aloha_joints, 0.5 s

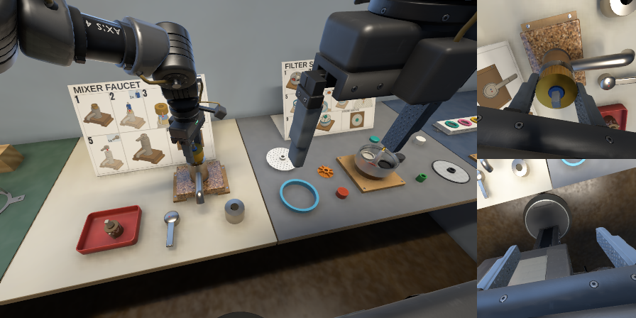R joints 155 31 -88 130 -72 65 -158, 268 -169 392, 0 0 -100, 0 -100 0, 110. L joints 123 -5 -130 82 -51 38 -116, 563 26 149, 0 0 -100, -91 42 0, 51. Torso joints 702. Base. Camera 130 -16 540, 69 -14 -71, -20 -98 0
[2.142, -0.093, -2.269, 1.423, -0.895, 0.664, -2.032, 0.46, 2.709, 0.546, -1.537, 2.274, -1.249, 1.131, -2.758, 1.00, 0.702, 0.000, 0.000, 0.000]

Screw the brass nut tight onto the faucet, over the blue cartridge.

[2.137, -0.095, -2.267, 1.411, -0.905, 0.675, -2.007, 0.62, 2.709, 0.545, -1.537, 2.274, -1.249, 1.132, -2.757, 1.00, 0.702, 0.000, 0.000, 0.000]
